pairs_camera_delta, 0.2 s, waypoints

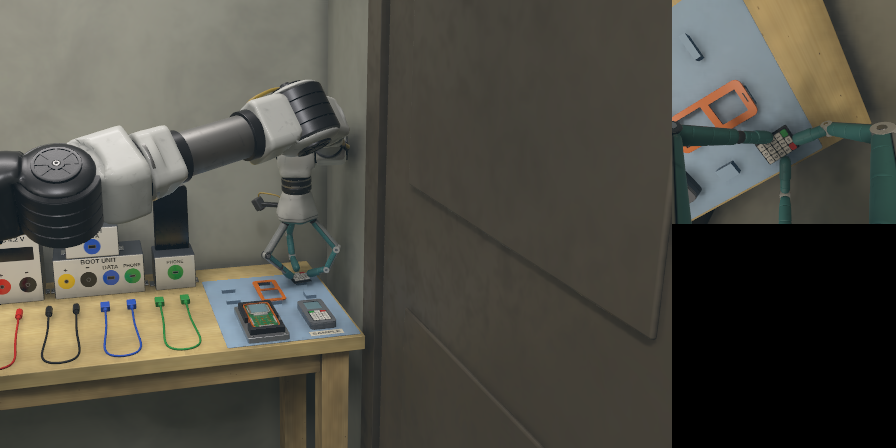R -76 125 1758, 1 94 34, 69 -25 68, 30, tips 0 -23 167, 17 10 166, -19 13 167. Base. Camera 1407, 1 -96 -28

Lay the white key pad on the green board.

position x=+0 y=-3 z=-1 grip=-15 thumb thumb_x=+0 thumb_y=+4 thumb_z=-2 index index_x=+0 index_y=+0 index_z=+0 middle middle_x=+3 middle_y=-5 middle_z=-2 | base forward=+0 left=+0 turn_left=+0.0
